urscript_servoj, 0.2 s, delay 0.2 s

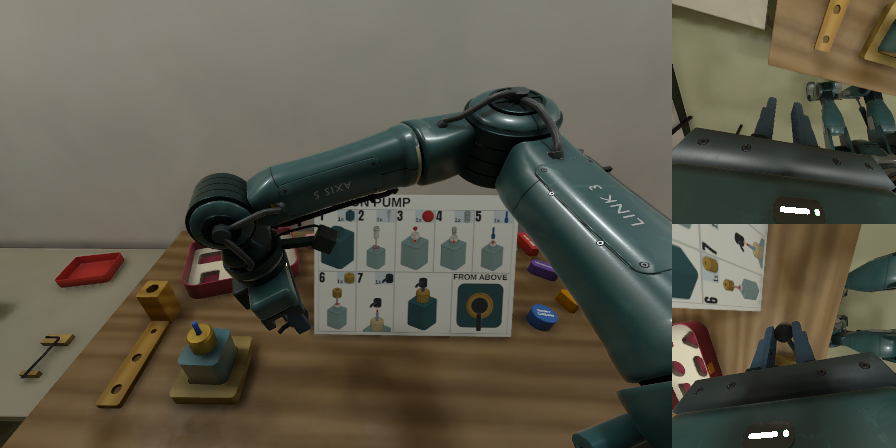R joints 107 11 -101 104 -77 96 -5, 370 -33 173, 3 -29 -96, -100 -9 -1, 23. L joints 92 86 -76 117 -82 104 -163, 349 399 213, 0 -1 -100, -27 -96 1, 22. Torso joints 346. Base. Head -15 34. Camera 115 -23 512, 80 -21 -57, -26 -97 0
servoj([1.8614, 0.1867, -1.7622, 1.8196, -1.3523, 1.6735, -0.0788]) # right
rq_move(202) # right
servoj([1.6013, 1.4989, -1.3267, 2.0388, -1.4356, 1.8104, -2.8531]) # left
rq_move(204) # left
set_torso([0.346])
set_base([0.000, 0.000, 0.0000])
set_head([-0.2599, 0.6019])

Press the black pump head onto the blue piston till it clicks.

servoj([1.8601, 0.0029, -1.7383, 1.6315, -1.4037, 1.6674, -0.3887]) # right
rq_move(255) # right
servoj([1.6003, 1.4998, -1.3274, 2.0384, -1.4358, 1.8083, -2.8543]) # left
